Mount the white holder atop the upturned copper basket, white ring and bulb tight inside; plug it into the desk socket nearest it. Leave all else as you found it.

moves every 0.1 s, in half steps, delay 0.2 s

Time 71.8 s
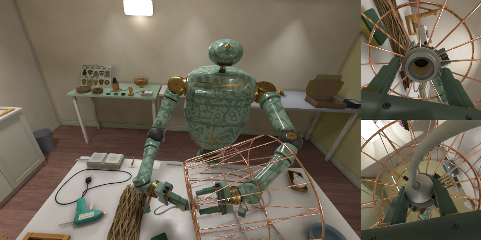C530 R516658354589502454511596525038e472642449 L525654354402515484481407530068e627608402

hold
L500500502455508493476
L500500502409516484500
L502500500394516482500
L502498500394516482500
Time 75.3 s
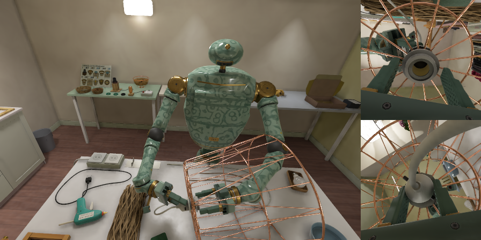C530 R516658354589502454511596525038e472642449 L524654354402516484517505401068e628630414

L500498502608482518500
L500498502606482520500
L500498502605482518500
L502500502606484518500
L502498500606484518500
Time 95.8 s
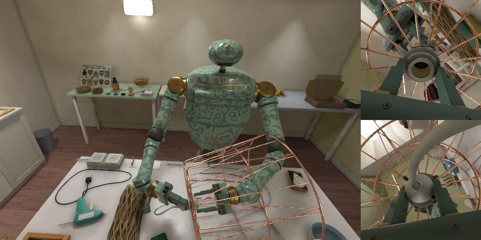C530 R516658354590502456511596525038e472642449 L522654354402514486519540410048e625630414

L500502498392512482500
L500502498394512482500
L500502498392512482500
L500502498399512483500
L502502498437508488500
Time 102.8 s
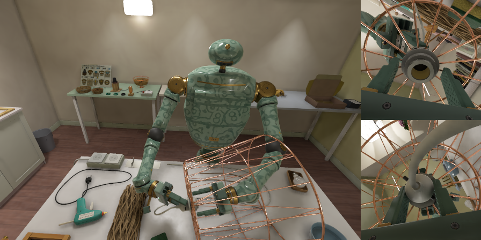C530 R516658354589502455511596526038e472642449 L522654354402515484521544413068e625629413

L502498502608482518500
L500500502608484518500
L500498500606484518500
L500498502606482518500
L500498502605482518500
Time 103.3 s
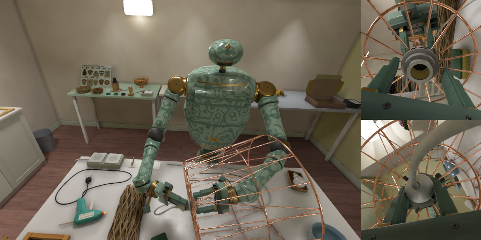C530 R516658354589502455511596526038e472642449 L522654354402515484516599497068e626625410

L500500502608484518500
L500500500608484520500
L500500500606482518500
L500498500606484518500
L502498502606484518500
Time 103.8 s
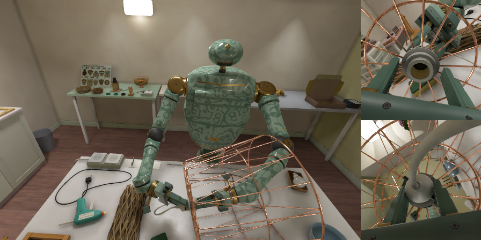C530 R516658354589502455511596526038e472642449 L522654354402515484494554584068e627621408

L500498502606484518500
L500500502606484518500
L500500502606484518500
L500498500606482518500
L500498502608482518500
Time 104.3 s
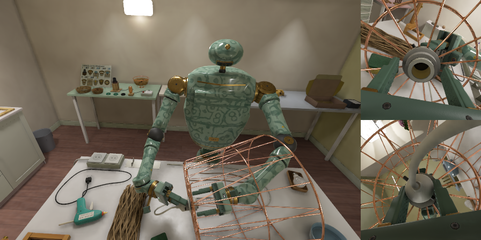C530 R516658354589502455511596526038e472642449 L522654354402515484479447582068e626615405

L502498502599486517500
L502498502561492511500
hold
L498498502502500500500
hold
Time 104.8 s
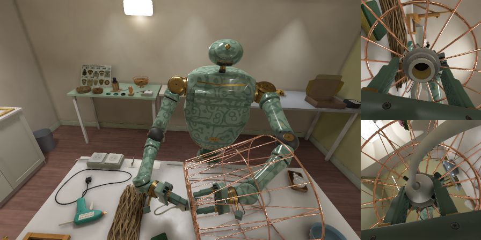C530 R516658354589502455511596526038e472642449 L522654354402515484481405526068e625612403

L500500500
hold
L502500502492500499476
L500498502455506491500
L500498500413514485500
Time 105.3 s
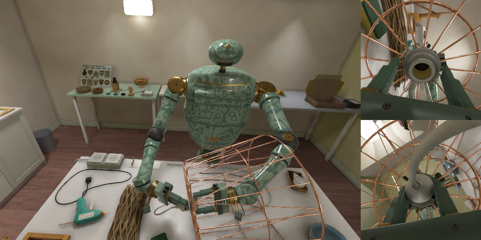C530 R516658354589502455511596526038e472642449 L522654354402515484481406529062e625612403

L500500500395516482500
L500500500392516482500
L500500500392516480500
L500500500392516480500
L500500500392514480500
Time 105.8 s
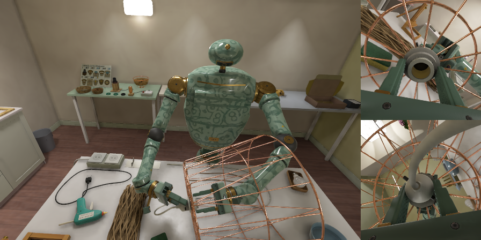C530 R516658354589501455512596526038e472642449 L522654354402515485482481597048e626617406

L500500500394514482500e503514509
L500500500394514482500
R500500500500504500500 L498500500394514482500
L498500500392516482500
R500498500 L500498500393516484500
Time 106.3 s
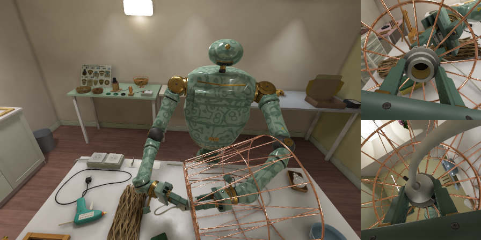C530 R516658354589502455511596525038e472642449 L522654354402516485499567574048e626621408

L500498502391516484500
L500500502393516484500
L500500502394516482500
L500500502392516482500
L500500500394516480500
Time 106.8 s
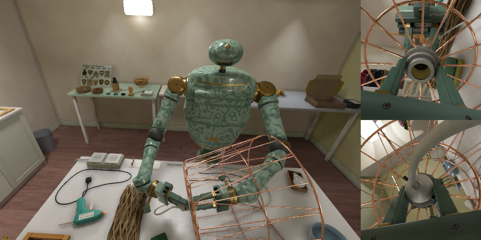C530 R516658354589501455512596526038e472642449 L521654354402515484518597481048e626627412

L500502500392516480500
L500502500392516480500
L500502500394514480500
L500502498392514478500
L500502498392512480500
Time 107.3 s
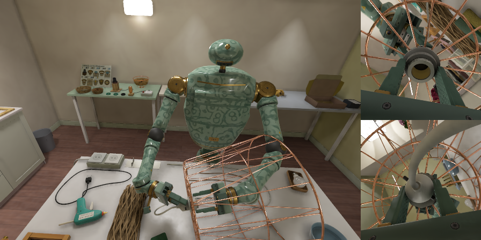C530 R516658354590501456511596526038e472642449 L521654354402514486518530406048e624631415

L501502496392512480500
L501502496392512482500
L500502498392514482500
L500502498407510484500
L500500498482500497500
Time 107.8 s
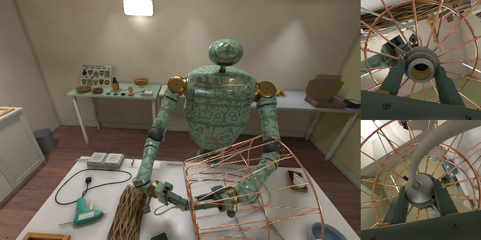C530 R516658354589503455510596525038e472642449 L521654354402515486500433425048e622633416

L500498498563488512520
L500498498600482519500
L500498500610480521500
L500498502608480518500e512488490
L500498502608482518500
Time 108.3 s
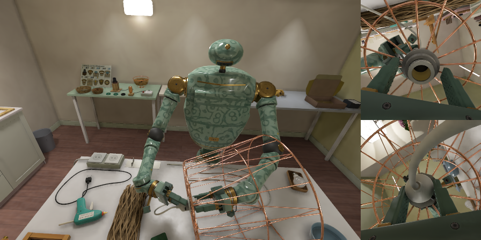C530 R516658354589502454511596525038e472642450 L521654353402515484511474404068e622632416

L502498500608482518500
L500500500606482518500
L500498502605484518500
L500498502608484518500
L500498500606482518500
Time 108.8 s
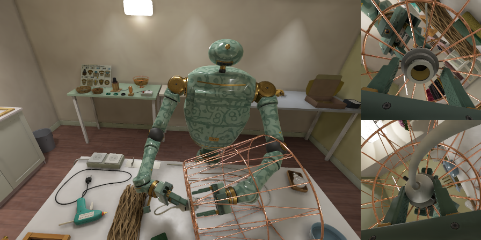C530 R516658354589502454511596525038e472642450 L521654354402515484522570432068e624629413

L500500500606482518500
L502500502608482518500
L502498502606482518500
L500498502608484518500
L500498502606484520500
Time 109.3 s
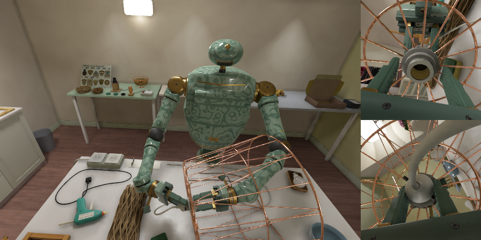C530 R516658354589502454511596525038e472642450 L521654354403515484510596528068e626625410

L500500502606482518500e502478486
L500498500606484518500
L500498500606484518500
L500500502606484518500
L502498502606484518500
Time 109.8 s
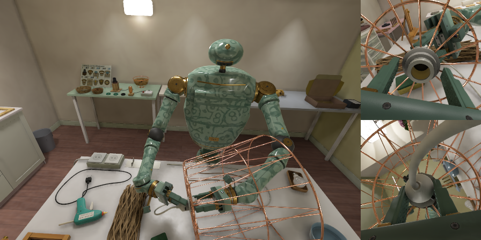C530 R516658354589502454511596525038e472642450 L521654353402515484488526596068e626620407

L502498502605484518500
L500500502608482518500
L500500500608484518500
L500498502606484518500
L500498500599484517500
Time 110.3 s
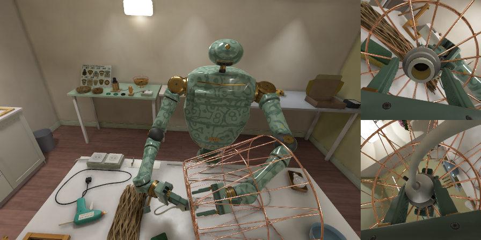C530 R516658354589502454511596525038e472642450 L521654354402515484478430568068e625614405

L500498502561490511500
L500498502522498503500
L500498502502500500500
hold
hold
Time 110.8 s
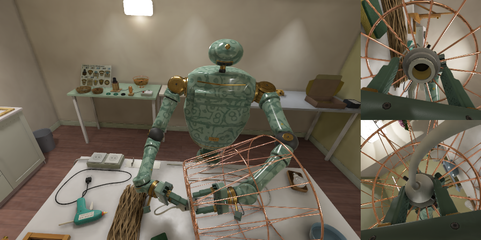C530 R516658354589502454511596525038e472642450 L521654354402515484481405526068e624612403

L500500500455508491475
L500500500409514484500
L500500502392516482500
L500500502392516482500
L500500500392518482500
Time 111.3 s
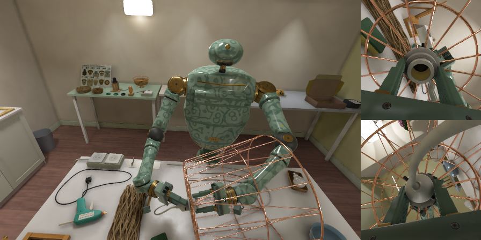C530 R516658354589501454511596526038e472642449 L521654354402515484478435572048e625615405

L500500500392516480494
L500500500392514480500
L500500500394514480500
L500500500394514482500
L500500500394514482500
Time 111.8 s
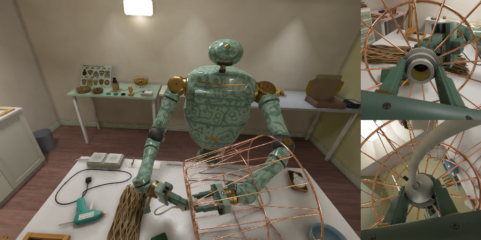C530 R516658354589502455511596525038e472642449 L521654354402515485491532594048e626620407

L500500500394514482500
L500500500394514482500
L500500500394516482500
L500500500392516482500
L500500500394516482500
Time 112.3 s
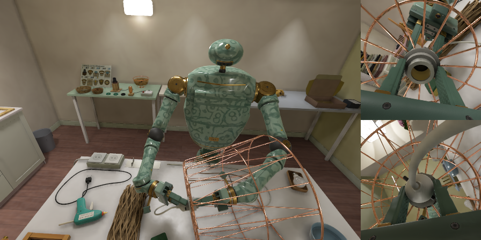C530 R516658354589502454511596526038e472642449 L521654354402515485511597521048e625625411

L500500500394516480500
L500500500394516480500
L500502500394514480500
L500502500392514478500
L500502498394512478500
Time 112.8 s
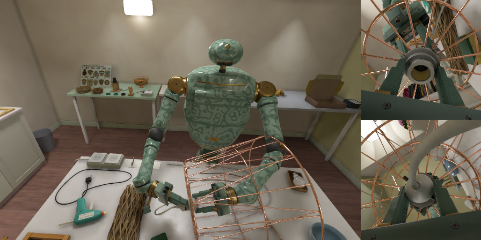C530 R516658354589502455511596525038e472642449 L521654354402513485520567428048e623630414

L500500498422508484500
L500502498449504488500
L500502498461502492500
R498500500500506498500 L500502498463502492500
L500500498465500493500
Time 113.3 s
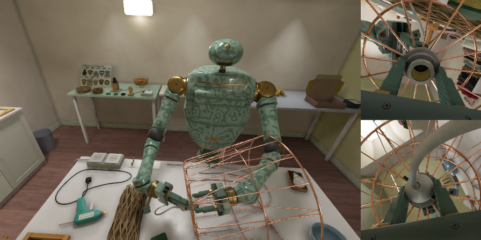C530 R516658354590502456510596525038e472642449 L521654354402515486515504401048e622631415

L500500498465500493500
L501500496464500495500
L501500496464500495500
L501500496464500495500
L500500498462500494500
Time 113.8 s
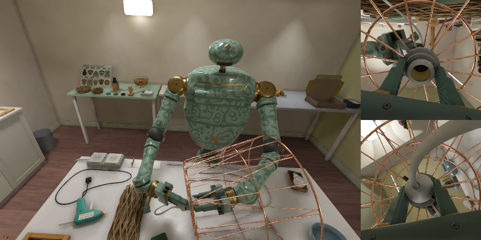C530 R516658354589502455510596525038e472642449 L521654354402515486509471405048e622632416

L500500498462502494500
L500500498464502495500
L500500498464502495500
L502500498464502497500
L502498498464502497500
